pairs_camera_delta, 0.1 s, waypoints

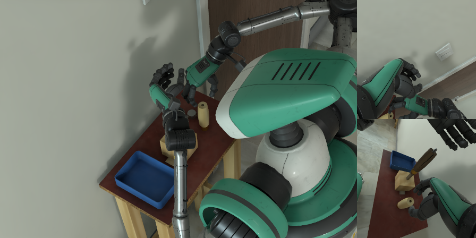R 72 -64 1771, 9 62 78, -90 39 -20, 45, tips 15 17 124, 24 76 125, 6 77 125, -10 40 66, -21 39 59. L -9 -130 1596, 42 -73 53, 90 29 -32, 17, tips 15 -31 123, 22 -63 126, 4 -63 126, -12 -61 122, -29 -66 110. Base. Camera 1493, -9 -62 -78

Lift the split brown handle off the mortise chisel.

R: position x=+0 y=+0 z=+0 thumb thumb_x=+0 thumb_y=+0 thumb_z=+0 index index_x=+0 index_y=+0 index_z=+0 middle middle_x=+0 middle_y=+1 middle_z=+0 ring ring_x=+0 ring_y=+0 ring_z=+0 little little_x=-1 little_y=+0 little_z=+0 | L: position x=+0 y=+3 z=+3 grip=+32 thumb thumb_x=+0 thumb_y=+16 thumb_z=+0 index index_x=-1 index_y=-16 index_z=-1 middle middle_x=+0 middle_y=-16 middle_z=+0 ring ring_x=+0 ring_y=-16 ring_z=+0 little little_x=+0 little_y=-12 little_z=+0 | base forward=+0 left=+0 turn_left=+0.0
